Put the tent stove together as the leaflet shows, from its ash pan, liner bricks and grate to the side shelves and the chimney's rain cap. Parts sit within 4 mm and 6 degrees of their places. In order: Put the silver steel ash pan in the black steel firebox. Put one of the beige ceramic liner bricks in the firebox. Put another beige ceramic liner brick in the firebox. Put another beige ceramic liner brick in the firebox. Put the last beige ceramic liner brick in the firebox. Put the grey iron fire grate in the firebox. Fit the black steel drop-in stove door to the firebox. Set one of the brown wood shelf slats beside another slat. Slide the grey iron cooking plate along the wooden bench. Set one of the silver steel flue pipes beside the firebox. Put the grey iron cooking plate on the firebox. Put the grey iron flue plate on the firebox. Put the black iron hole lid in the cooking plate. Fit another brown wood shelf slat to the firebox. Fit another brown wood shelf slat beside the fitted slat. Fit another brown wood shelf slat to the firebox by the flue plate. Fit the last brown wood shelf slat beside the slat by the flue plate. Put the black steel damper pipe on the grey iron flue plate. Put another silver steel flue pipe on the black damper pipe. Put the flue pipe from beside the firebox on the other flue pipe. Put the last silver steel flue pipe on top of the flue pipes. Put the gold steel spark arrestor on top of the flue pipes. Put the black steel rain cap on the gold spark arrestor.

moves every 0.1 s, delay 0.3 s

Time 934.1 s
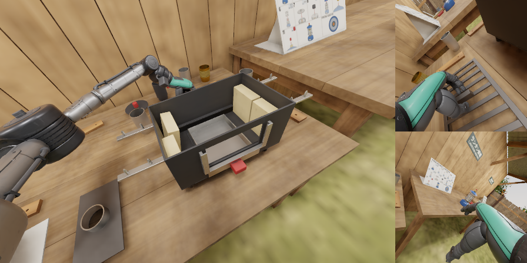C546 R625518263514588545528453584096t516487623i524606624m506606626r490540566l479539559e587505143 L472593383500600500410500456025t515473624i524433625m506433626r490460566l478461559e413541300 E520523

Lt500496500i500505500m500506500
Lt499500500i500505500m500506500
Lt500501500i500505500m500506500
Li500506500m500501500
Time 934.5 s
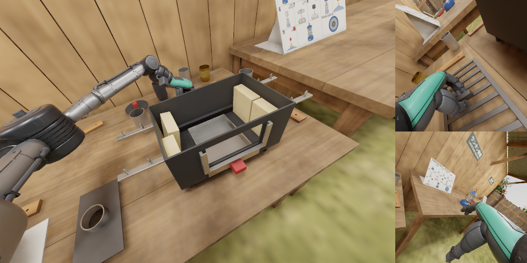C546 R625518263514588545528453584096t516487623i524606624m506606626r490540566l479539559e587505143 L472593383500600500410500456014t515468625i524439625m506441626r490460566l478461559e413541300 E520523

Li500506500m500500499
Lt500497500i500503500m500503499
Lt501483495i498507497m499510496r500500499l501500499
Lt503469487i496514493m498516492r500500497l501500497
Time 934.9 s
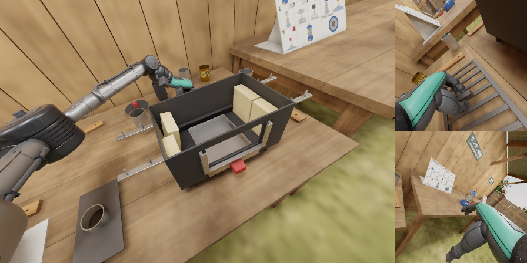C546 R625518263514588545528453584096t516487623i524606624m506606626r490540566l479539559e587505143 L472593383500600500410500456010t515470625i524444626m507444626r490460566l478461559e413541300 E520523

Lt505461480i495519490m498520488
Lr500500497l501500497
Lr500500497l501500498
Lt505464481l500500498
